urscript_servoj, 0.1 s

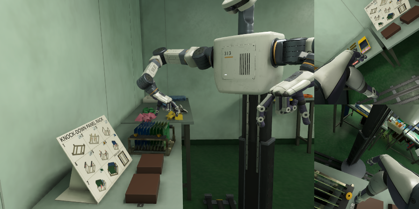R joints 46 100 -73 125 117 -78 -104, 215 -379 1071, -12 -7 -99, -54 84 0, 96, tips 15 -13 123, 24 104 125, 7 106 125, -10 41 66, -21 39 60. L joints 89 80 -90 115 101 -54 -19, 480 300 1176, 0 0 -100, -65 76 0, 96, tips 15 12 123, 24 -106 124, 7 -106 125, -10 -40 66, -22 -39 59. Torso joints 873. Base. Camera 1143 488 1336, -69 -70 -16, -71 71 -5
servoj([0.7997, 1.7431, -1.2772, 2.1757, 2.0468, -1.3644, -1.8149]) # right
rq_move(0) # right
set_thumb([0.015, -0.013, 0.123]) # right
set_index([0.024, 0.104, 0.125]) # right
set_middle([0.007, 0.106, 0.125]) # right
set_ring([-0.010, 0.041, 0.066]) # right
set_little([-0.021, 0.039, 0.060]) # right
servoj([1.5592, 1.3935, -1.5671, 1.9995, 1.7631, -0.9436, -0.3239]) # left
rq_move(0) # left
set_thumb([0.015, 0.012, 0.123]) # left
set_index([0.024, -0.106, 0.124]) # left
set_middle([0.007, -0.106, 0.125]) # left
set_ring([-0.010, -0.040, 0.066]) # left
set_little([-0.022, -0.039, 0.059]) # left
set_torso([0.873])
set_base([0.000, 0.000, 0.0000])

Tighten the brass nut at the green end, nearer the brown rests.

halt
